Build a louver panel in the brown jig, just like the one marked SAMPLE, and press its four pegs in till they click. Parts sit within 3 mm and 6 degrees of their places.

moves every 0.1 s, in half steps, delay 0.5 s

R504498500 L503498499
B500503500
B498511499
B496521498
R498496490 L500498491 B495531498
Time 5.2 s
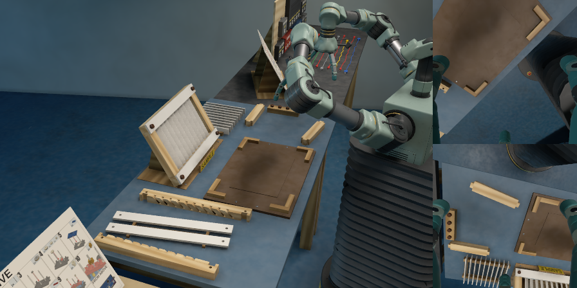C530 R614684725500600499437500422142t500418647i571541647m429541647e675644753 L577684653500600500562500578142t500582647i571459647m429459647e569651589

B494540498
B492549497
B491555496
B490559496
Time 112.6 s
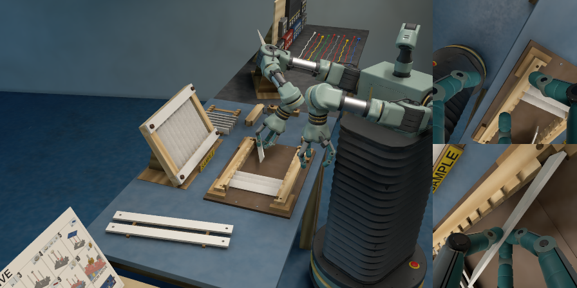C530 R548748677452587494587549506000t500489646i505505645m494505645e558676746 L582715595500600500421500439068t500542647i537479646m464479646e652669587

R505498459493448510500
R504500460491448509500
R503500460491450511500
R503500460491450511500
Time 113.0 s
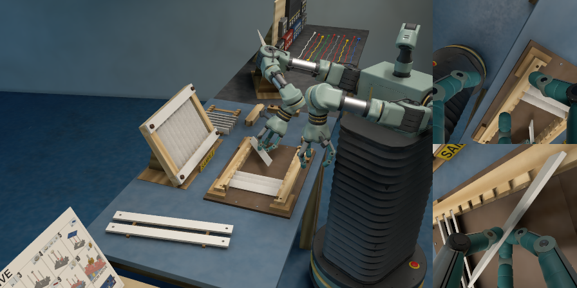C530 R548748671450584481580554526000t500489646i505505645m494505645e558677747 L582715595500600500421500439068t500542647i537479646m464479646e652669587

R503500460490450509500
R503498460490448509500e502516521
R502498461489450506500
R500498465489454506500
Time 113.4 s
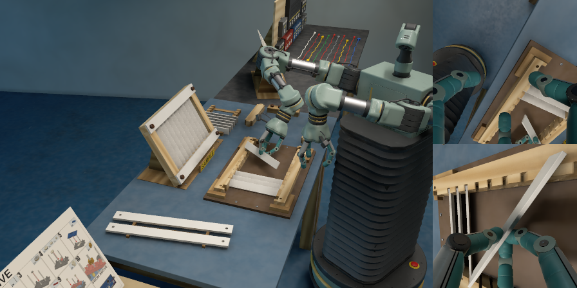C530 R548749664453580464567559545000t500489646i505505645m494505645e558679750 L582715595500600500421500439068t500542647i537479646m464479646e652669588

R501498468489460504500
R501498472491464505500
R503498477492472503500
hold
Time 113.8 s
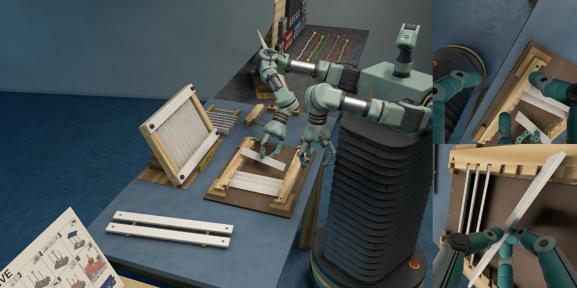C530 R548749656462576446547565559000t500489646i505505645m494505645e559683754 L582715595500600500421500439068t500542647i537479646m464479646e652669588

hold
hold
hold
hold
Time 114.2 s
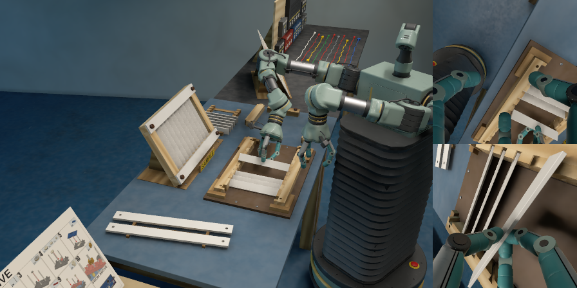C530 R548749651472572436533569564000t500489646i505505645m494505645e559684756 L582715595500600500421500439068t500542647i537479646m464479646e652669588

R501504498499500502500
R501510498497500501500
R502516496495500502500
R500516496
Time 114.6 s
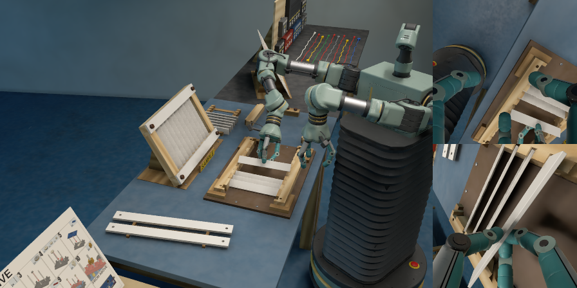C530 R548749650477570433528571565000t500489646i505505645m494505645e559685756 L582715595500600500421500439068t500542647i537479646m464479646e652669588

R498512499
R497506501
R499504502500498504500
R501506498501498507500
R502508495501500507500
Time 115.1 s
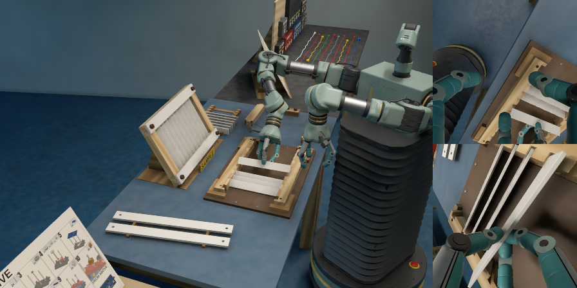C530 R548751649476570432527572564000t500489646i505505645m494505645e559686756 L582715595500600500421500439068t500542647i537479646m464479646e652669588

R502510490
R501512487e494502480
R498514486
R497514483
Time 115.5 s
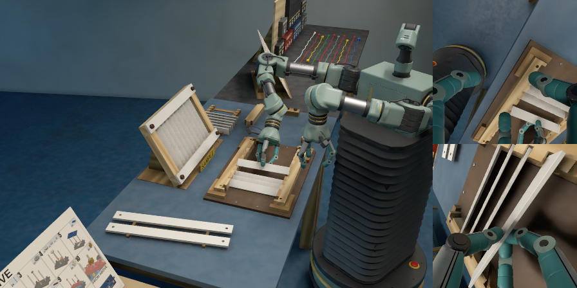C530 R547753649476569431527573563000t500489646i505504645m494505645e559688756 L582715595500600500421500439068t500542647i537479646m464479646e652669588

R497516483
R497514483
R498514486
R499508488
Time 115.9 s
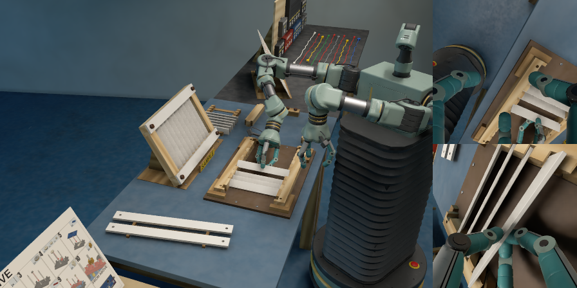C530 R547755648474568432524573564000t500489646i505504645m494505645e558689754 L582715595500600500421500439068t500542647i537479646m464479646e652669587

hold
hold
R503498499
hold
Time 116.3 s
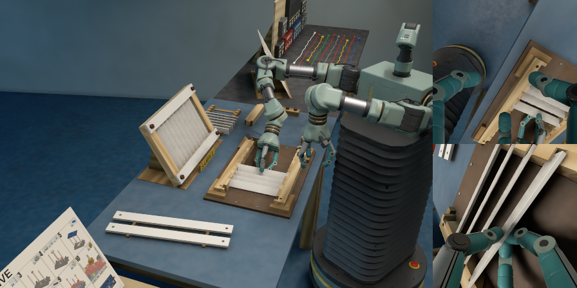C530 R546757645474568432524573564000t500489646i505504645m494505645e557690751 L582715595500600500421500439068t500542647i537479646m464479646e652669587

hold
Rt500510494i488492491m512492492
Rt500501500i499500500m501500500
Rt500499500i501501500m499501500
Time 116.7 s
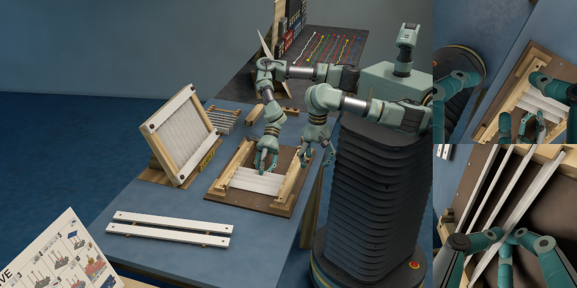C530 R545759644474568432524573564000t500489646i505505645m494505645e557691750 L582715595500600500421500439068t500542647i537479646m464479646e652669587

Rt500498500i502501500m498501500
Rt500497499i503501499m497501499
Rt500496500i506503500m496502500
Rt500495500i507503501m495502501
Rt500498500i506502501m495502501
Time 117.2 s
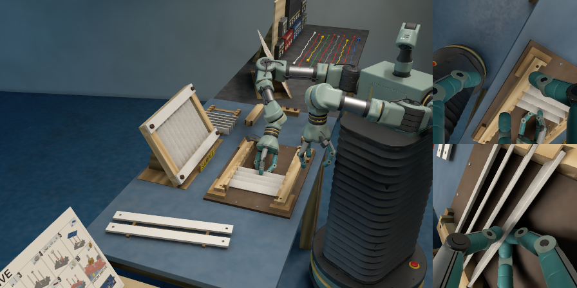C530 R545759644474568432524573564003t500488647i506505646m493505646e557692749 L582715595500600500421500439068t500542647i537479646m464479646e652669587

R507488510
R511472525t500501500i502500500
R513454534
R514436532
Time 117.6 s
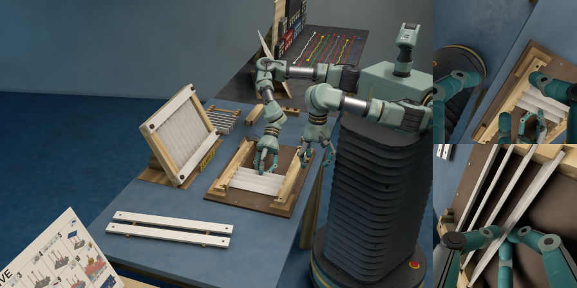C530 R545759644474568432524573564013t500483646i511508646m489508645e557692749 L582715595500600500421500439068t500542647i537479646m464479646e652669587

R508434532503506499500
R500446535505518498500e510462517
R492464542508528497500
R486478551509538495500
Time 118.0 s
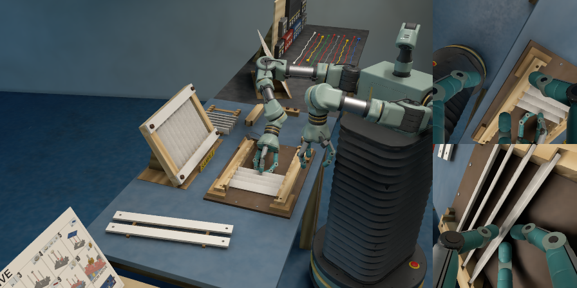C530 R546757646474568432524573564017t500483646i514509646m486509646e557691751 L582715595500600500421500439068t500542647i537479646m464479646e652669587

R483486558511544496500
R480488564511548494500
R478490565511550494500
R478490565510550491500
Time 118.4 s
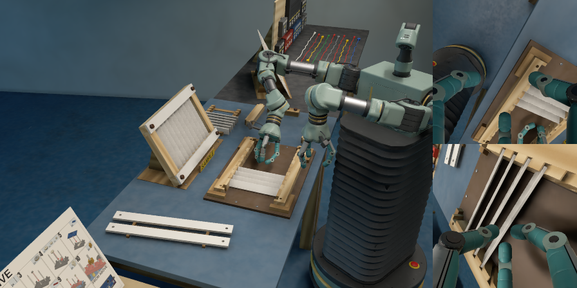C530 R546747652470570435530572563017t500483646i515509646m486509646e560684758 L583715595500600500421500439068t500542647i537479646m464479646e652669587

R479490563510550491500
R479490563509550491500e504480502
R478490565509550491500
R478490565509550491500
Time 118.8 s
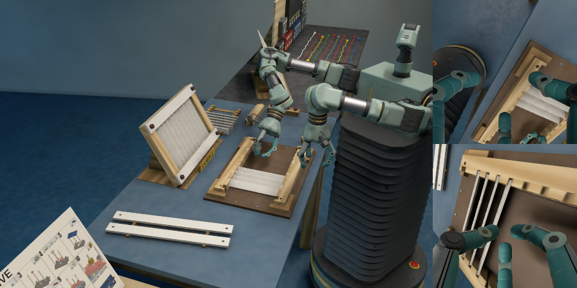C530 R543746662458574448547567557017t500483646i515509646m486509646e561683760 L582715595500600500421500439068t500542647i537479646m464479646e652669588

R478490565507552490500
R476490564507552490500
R476490564505550489500
R478490565506550487500
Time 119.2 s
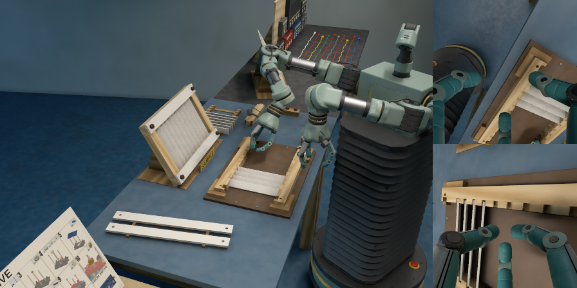C530 R539745672451578462562562547017t500483646i515509646m486509646e561681762 L582715595500600500421500439068t500542647i537479646m464479646e652669588

R476490564504550486500
R476490564503550488500
R476490564503550488500
R477492566501550487500e506492511
